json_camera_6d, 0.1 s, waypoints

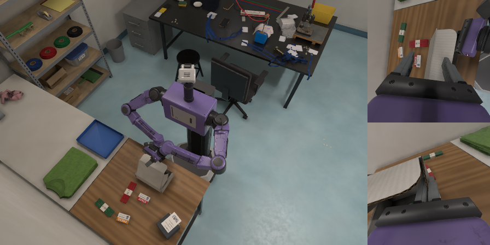R -307 298 1802, -58 80 -12, -76 -48 44, 7. L -225 268 1680, -60 54 59, 47 -37 80, 72. Base. Camera 1800, -4 -54 -84
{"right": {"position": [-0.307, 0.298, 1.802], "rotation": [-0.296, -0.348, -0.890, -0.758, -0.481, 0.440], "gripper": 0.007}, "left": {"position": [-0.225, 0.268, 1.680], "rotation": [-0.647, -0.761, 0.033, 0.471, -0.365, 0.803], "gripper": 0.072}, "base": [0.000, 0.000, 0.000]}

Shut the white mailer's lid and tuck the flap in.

{"right": {"position": [-0.307, 0.299, 1.804], "rotation": [-0.298, -0.347, -0.889, -0.757, -0.482, 0.442], "gripper": 0.024}, "left": {"position": [-0.222, 0.277, 1.698], "rotation": [-0.643, -0.766, 0.028, 0.466, -0.362, 0.807], "gripper": 0.072}, "base": [0.000, 0.000, 0.000]}
